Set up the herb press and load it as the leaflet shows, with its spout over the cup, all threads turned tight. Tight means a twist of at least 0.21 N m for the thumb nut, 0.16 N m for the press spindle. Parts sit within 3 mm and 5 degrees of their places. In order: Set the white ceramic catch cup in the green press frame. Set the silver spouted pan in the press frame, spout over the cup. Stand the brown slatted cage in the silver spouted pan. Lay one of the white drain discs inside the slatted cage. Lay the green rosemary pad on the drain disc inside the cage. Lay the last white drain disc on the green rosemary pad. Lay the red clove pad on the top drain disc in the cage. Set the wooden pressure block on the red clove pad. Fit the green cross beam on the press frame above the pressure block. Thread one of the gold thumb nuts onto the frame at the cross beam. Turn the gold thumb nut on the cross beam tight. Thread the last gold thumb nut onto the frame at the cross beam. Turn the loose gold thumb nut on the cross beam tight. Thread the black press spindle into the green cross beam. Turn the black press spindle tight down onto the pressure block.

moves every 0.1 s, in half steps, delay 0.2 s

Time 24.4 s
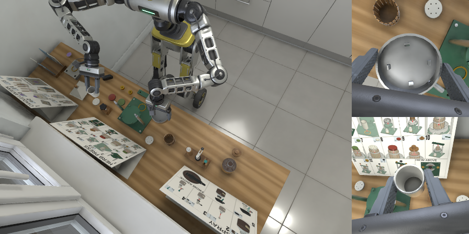C568 R360712369476566428405500532044e333663466 L442742342489597478410500544099e517705371

hold
hold
hold
hold
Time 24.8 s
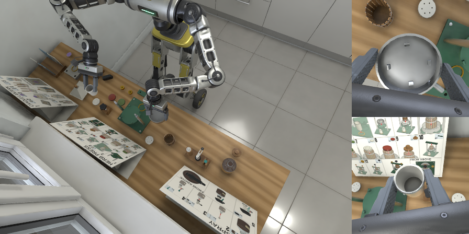C568 R359712369475566429406500533044e333663467 L441743342489597478410500544099e516705370

R518506504
R539516511500502500500
R557534515
R571552516500504500500
R576564517
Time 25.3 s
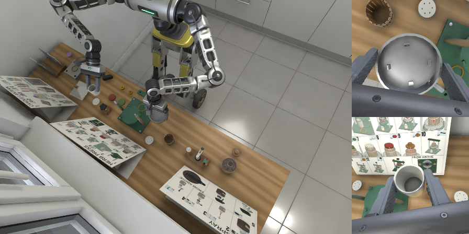C568 R365715371475565429406500534044e334666463 L441743342489597478410500544099e516705370

R576568517500502500500e531534441
R576570517500504500500
R578570516
R574574514500502500500
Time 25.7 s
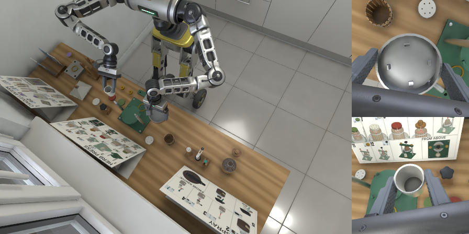C568 R384731375473565430407500536044e340674450 L441742342489597478410500544099e516705370

R571574511500504500500e554558446
R571576511e558558451
R570576506500504500500e561562458
R563576500e563562467
